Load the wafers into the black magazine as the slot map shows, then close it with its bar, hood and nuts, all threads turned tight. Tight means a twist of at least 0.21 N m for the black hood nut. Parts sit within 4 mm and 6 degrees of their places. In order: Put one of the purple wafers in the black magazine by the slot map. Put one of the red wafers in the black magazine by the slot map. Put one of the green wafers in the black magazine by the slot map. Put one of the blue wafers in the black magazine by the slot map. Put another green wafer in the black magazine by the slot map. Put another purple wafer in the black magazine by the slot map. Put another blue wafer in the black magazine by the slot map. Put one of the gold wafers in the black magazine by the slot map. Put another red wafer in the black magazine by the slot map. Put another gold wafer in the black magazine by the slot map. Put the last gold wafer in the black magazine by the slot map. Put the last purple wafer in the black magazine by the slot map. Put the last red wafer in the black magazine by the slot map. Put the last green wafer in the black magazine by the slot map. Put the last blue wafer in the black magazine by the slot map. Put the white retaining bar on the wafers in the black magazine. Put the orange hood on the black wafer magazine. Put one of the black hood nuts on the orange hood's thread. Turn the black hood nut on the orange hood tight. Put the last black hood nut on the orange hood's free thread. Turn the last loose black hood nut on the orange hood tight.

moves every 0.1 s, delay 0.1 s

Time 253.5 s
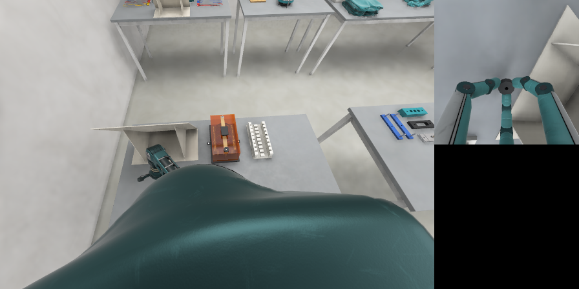C563 R424706311477594527486470594023t500479652i517510652m484509652e480644262

R553492518519462486500
R553489519519463483500
R553486519517463480500
R553483520515464477500
R552479522512465475500
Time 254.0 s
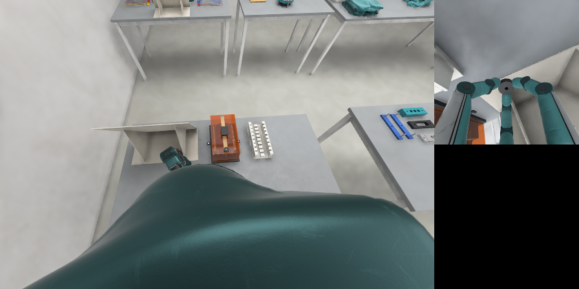C563 R452700321478589541423459548023t500479652i517510652m484509652e490646252

R551475524508464473500
R547471527502464474500
R545467529498463475500
R541464533494462477500
R537461537490462480500
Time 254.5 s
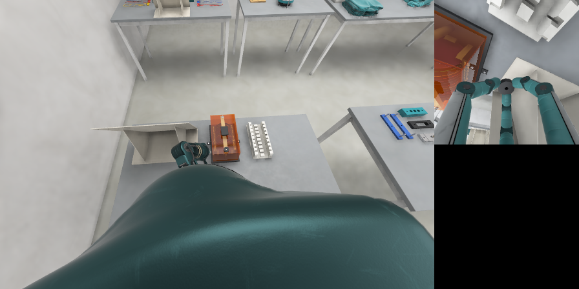C563 R478685335491593535402497482023t500479652i517510652m484509652e491646254

R531459541487462484500
R525457544486462488500
R518457545486463492500
R513457547487464495500
R506458546488466498500
